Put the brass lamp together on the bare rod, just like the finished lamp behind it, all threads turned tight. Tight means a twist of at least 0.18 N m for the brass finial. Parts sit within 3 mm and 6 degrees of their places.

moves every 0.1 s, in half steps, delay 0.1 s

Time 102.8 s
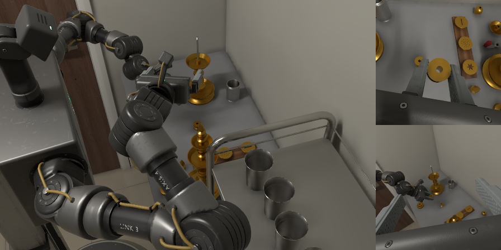C548 R484671450520535591598495480110e501666339 L482779548568574500501500400031e388727591

L524416577500488500500
L524416577502488501500
L523418579502486501500
L525420580500486500500
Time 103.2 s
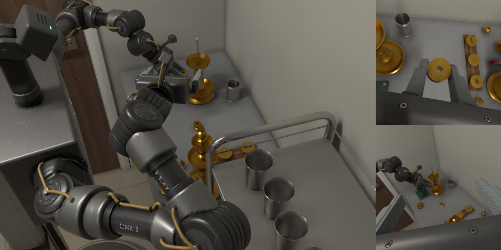C548 R484671450520535591598495480110e501666339 L486765562567574505508500400031e389717594

L526424583500486500500
L525430587500486500500
L526440594500484500500e510466503
L527454600500484500500
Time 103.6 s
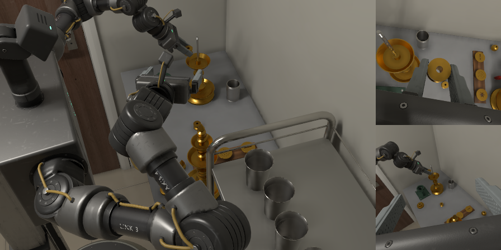C548 R484671450520535591598495480110e501666339 L492749581566574512519499402031e391710594

L529476603501486498500
L527500600503488499500
L520520579503490499500
L513534552500492500500
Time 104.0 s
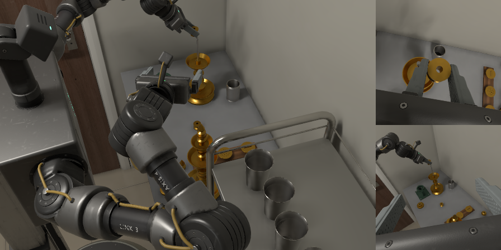C548 R484671450520535591598495480110e501666338 L497747598565574518527500404031e394709594

L506538525
L502536508
L500520500
L500510500
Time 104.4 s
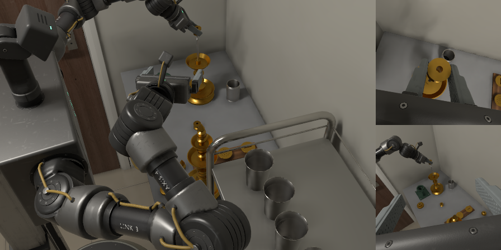C548 R484671450520535591598495480110e501666339 L499754603564574519529499404031e394711594

L500500500
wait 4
L498498499
hold
hold
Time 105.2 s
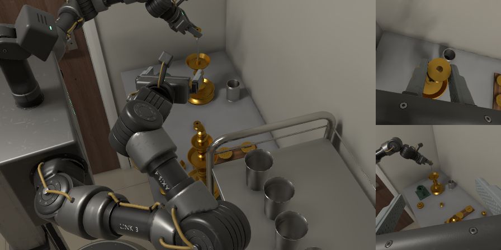C548 R484671450520535591598495480110e501666339 L499754603565574519529499404031e393712594

hold
L499500497
hold
L499502497
L498506499
L498508499
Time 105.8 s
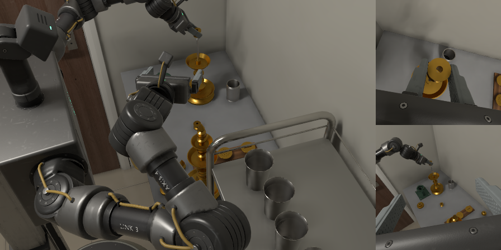C548 R484671450520535591598495480110e501666339 L499755603565574519529499404031e393712594

L500508500
L500508500
L501508498
L500508500
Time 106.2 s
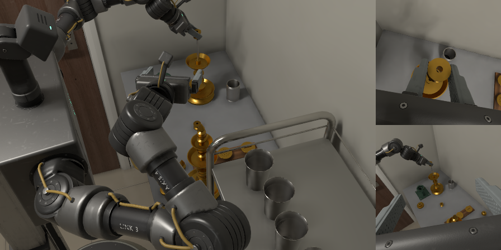C548 R484671450520535591598495480110e501666339 L499756603564574519529499404031e393713594

L500508500
L498506499
hold
hold
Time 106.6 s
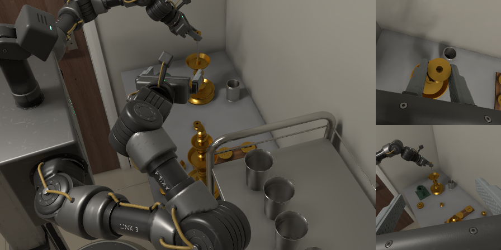C548 R484671450520535591598495480110e501666339 L498758603565574519529499404031e393713594

hold
L500528500
L500560500
L500584500
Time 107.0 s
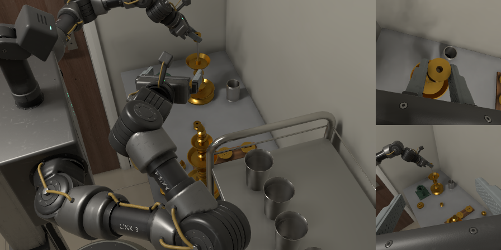C548 R484671450520535591598495480110e501666339 L499763603564574519529500404031e392716593

L500590500
L498584499
L498572499
L498552499
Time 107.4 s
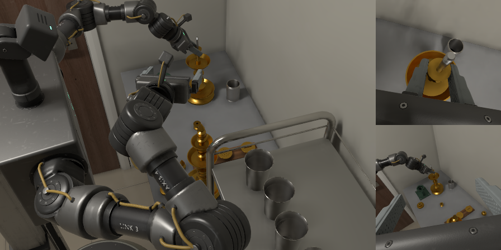C548 R484671450520535591598495480110e501666339 L499782603564574519529499404031e392723592

L498536499501500498519
L498520499
L500508500
hold
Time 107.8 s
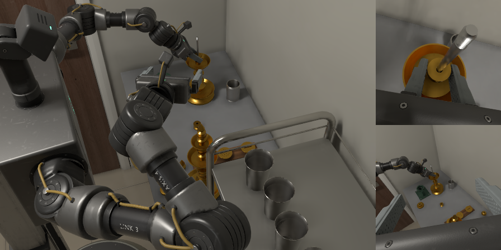C548 R484671450520535591598495480110e501666339 L499785603565573519529499404048e391725591

hold
hold
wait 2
L479476492
L458452484
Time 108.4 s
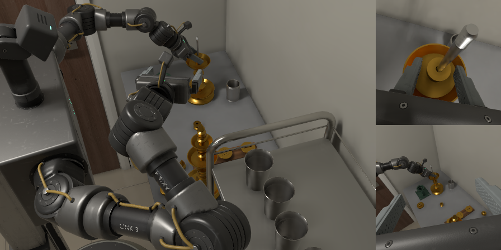C548 R484671450520535591598495480110e501666338 L498785603565574519529499404050e390724592

L441430474
L436424462
L446432450501504498500
L459450439502506497500
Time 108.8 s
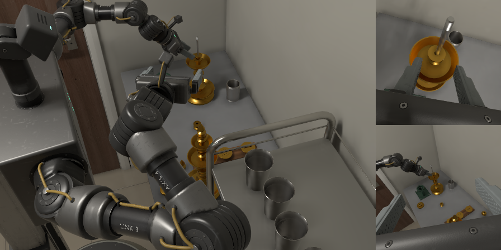C548 R483671450520535591598495480110e501666339 L486770596566573519528500404050e379717594

L472466442500506496500
L480478451500504496500
L487488471
L495496488500502500500
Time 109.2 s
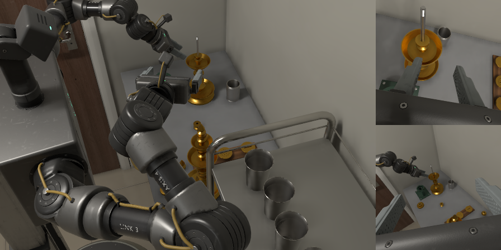C548 R484671450520535591598495480110e501666339 L481765587568571518526500403050e375714595

hold
hold
L500500500
hold
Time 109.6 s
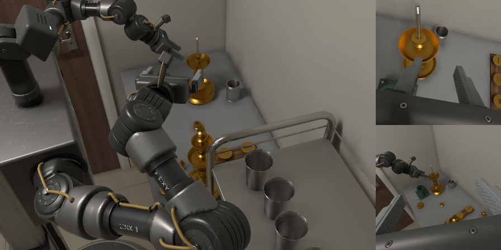C548 R484671450520535591598495480110e501666339 L481765586568571518525500403050e375714595

hold
B500500493
B500500481
R501500498e487488483 B500500467
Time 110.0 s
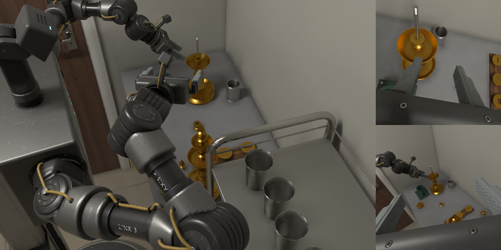C548 R484671448523535591597495478110e499666336 L484765584569571516523500403050e378714595

Re483484481 L503500495 B500500454
L503498495 B500500444
R499500495 B500500436
Re491496492 L501500498 B500500430
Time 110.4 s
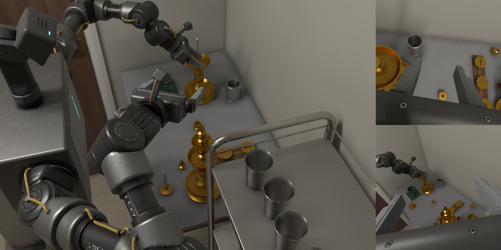C548 R485671431537535586593495462110e479664316 L508765565570571505507500400050e405714594

B500500426
B500500425
B500500427
R499500497 L500498500 B500500430
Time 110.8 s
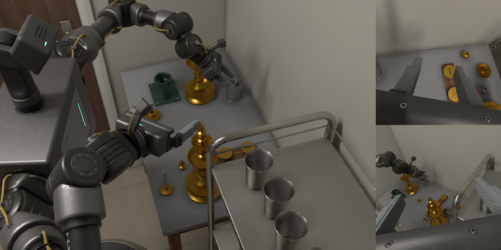C548 R482671409555535576582495443110e450664298 L534765534569571489485500401050e440714585

B500500437
B500500447
B500500458
Re507502504 L498500503 B500500469
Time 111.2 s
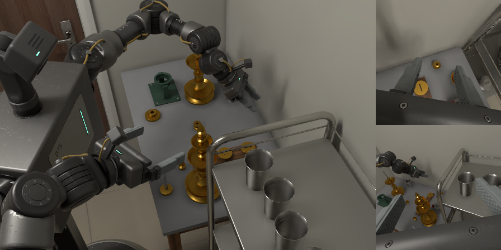C548 R475671391568535565570495429110e426664288 L549765506566571477467500406050e464714573

R500500504 L498500503 B500500483
R501500505e533516510 L497500505
Re530516508
hold
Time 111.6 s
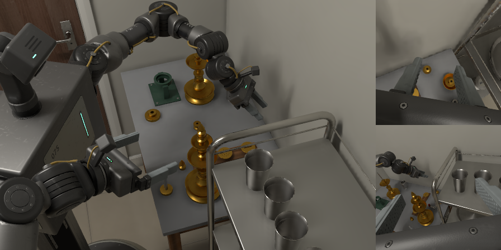C548 R475671390569535564569495428110e426666288 L550765504566571476466500406050e468714571

R500500500
hold
hold
L500500500
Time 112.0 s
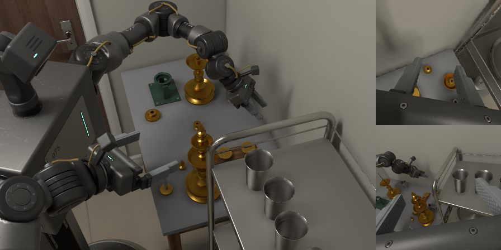C548 R475671390569535564569495428110e426666288 L550765503566571476466500406050e468714571

hold
hold
hold
hold
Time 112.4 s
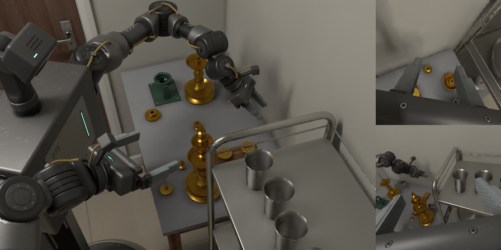C548 R475671390569535564569495428110e426666288 L550765504566571476466500406050e468714571

L509532496500496500507
L519568495499490497500
L527600493499486497500
L529610494499482497500
